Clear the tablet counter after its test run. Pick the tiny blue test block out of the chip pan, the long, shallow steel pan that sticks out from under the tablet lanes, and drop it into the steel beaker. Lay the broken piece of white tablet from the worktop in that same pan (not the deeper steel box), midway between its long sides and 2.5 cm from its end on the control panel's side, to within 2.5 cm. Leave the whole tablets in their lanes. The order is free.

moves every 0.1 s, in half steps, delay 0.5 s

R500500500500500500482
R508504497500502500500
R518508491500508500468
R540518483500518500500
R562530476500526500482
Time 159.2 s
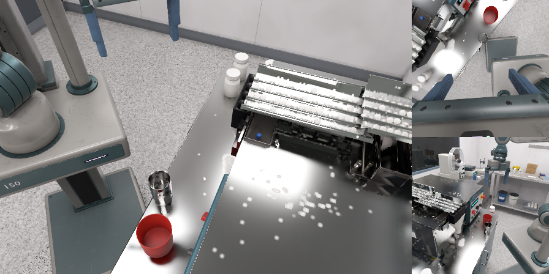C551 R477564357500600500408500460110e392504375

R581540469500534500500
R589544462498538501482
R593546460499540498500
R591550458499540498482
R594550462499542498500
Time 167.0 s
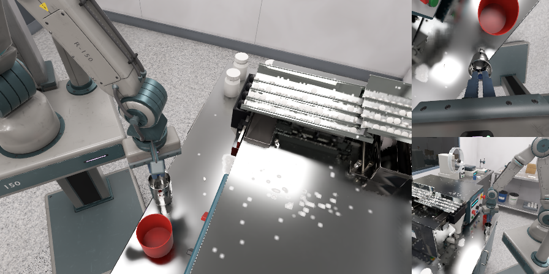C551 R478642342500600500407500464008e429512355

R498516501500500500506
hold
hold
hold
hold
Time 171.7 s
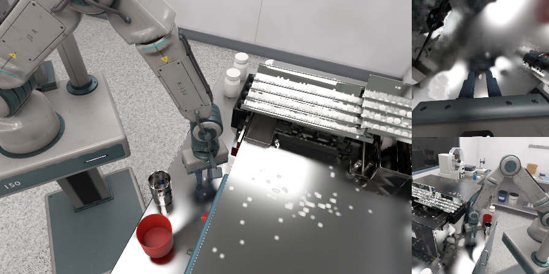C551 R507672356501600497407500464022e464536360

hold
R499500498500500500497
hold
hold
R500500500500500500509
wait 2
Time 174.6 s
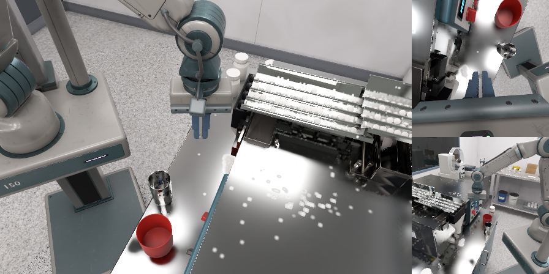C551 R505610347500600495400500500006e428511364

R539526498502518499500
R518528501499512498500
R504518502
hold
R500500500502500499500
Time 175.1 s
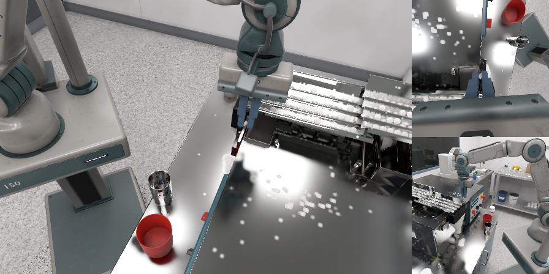C551 R526595341498600496404500527006e443518362

hold
hold
R500506503
R501512504
R500518507
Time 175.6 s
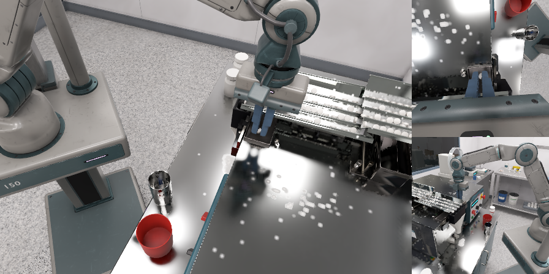C551 R531600341499600496407500537006e449522361

R502520506
R501520504
R501518502
R500512500
R499506498
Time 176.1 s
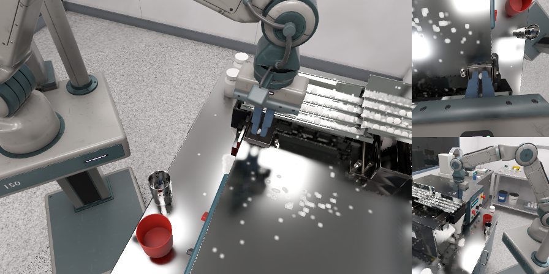C551 R531601341499600497407500537006e449522361

R499502498
hold
hold
R500500500500500500512
hold
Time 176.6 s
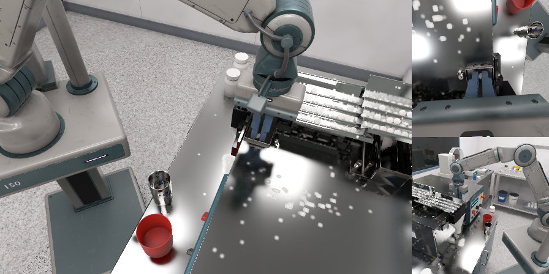C551 R532606342499600497407500537006e450523361

hold
hold
R498498501
R498490501
R500478500
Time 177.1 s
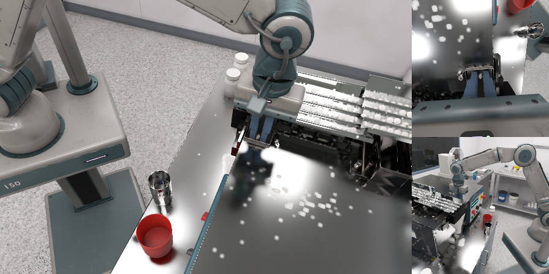C551 R532606342499600497407500537019e450523361

R498456497
R494438495500500500540
R486420491500500500540
R477416490501500502540
R472422489503500500540
R471438492503500500538
R477458492
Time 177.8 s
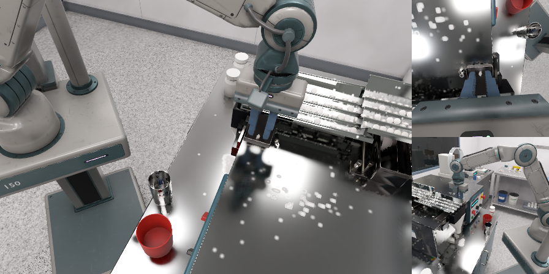C551 R532602342499600497407500536018e449522362

R485476496500500500500
R492490499
hold
hold
hold
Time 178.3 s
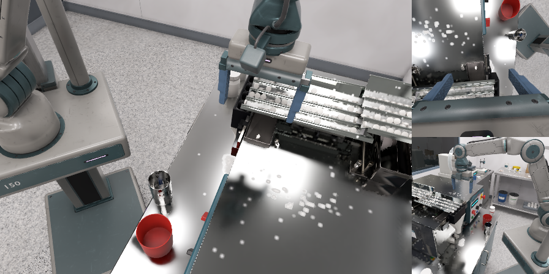C551 R526583340499600498407500536110e442518362

hold
hold
hold
hold
hold
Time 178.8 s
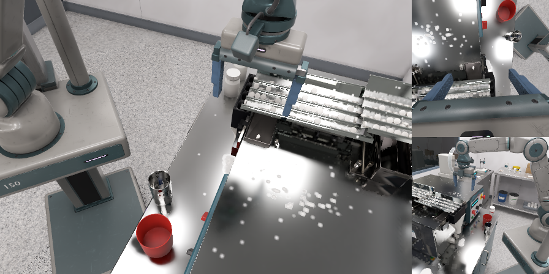C551 R524580340499600498407500536110e440516362

hold
hold
hold
hold
hold
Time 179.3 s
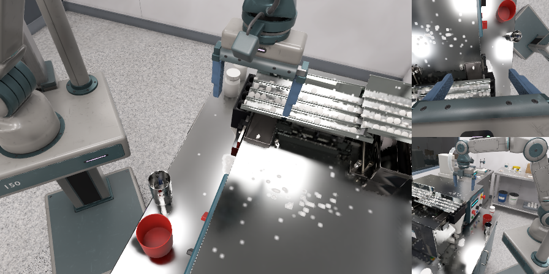C551 R524580340499600498407500536110e440516362

done
